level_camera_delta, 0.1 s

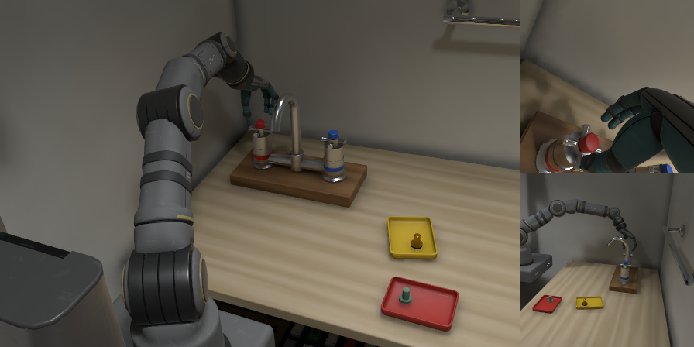R -52 597 1184, 0 100 0, 73 0 68, 45, tips 13 10 105, 18 68 105, 4 68 106. Base. Camera 763, -4 54 84, 100 8 0

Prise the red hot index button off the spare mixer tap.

R500504499500500500498t500502500i500497500m500497500 B500500500
